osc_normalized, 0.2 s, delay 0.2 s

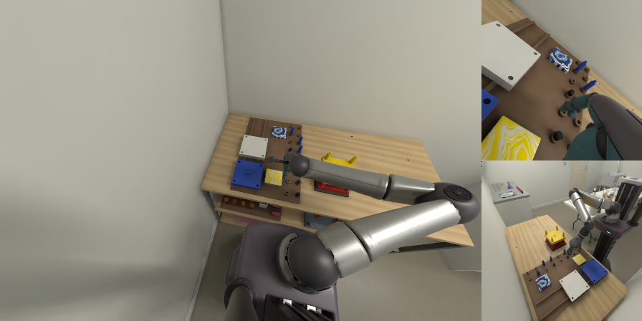R 467 33 104, 2 0 -100, 100 -4 2, 96, tips 15 -9 124, 24 103 125, 7 104 125, -10 40 66, -21 39 60. Base. Camera 11 167 800, 54 12 -83, 21 -98 0

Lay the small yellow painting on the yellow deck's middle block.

[-0.014, 0.029, -0.089, 0.000, 0.000, 0.000, -1.00, 0.000, 0.000, 0.000, 0.000, 0.000, 0.000, 0.000, 0.000, 0.000, 0.000, 0.000, 0.000, 0.000, 0.000, 0.000, 0.000, 0.000, 0.000]
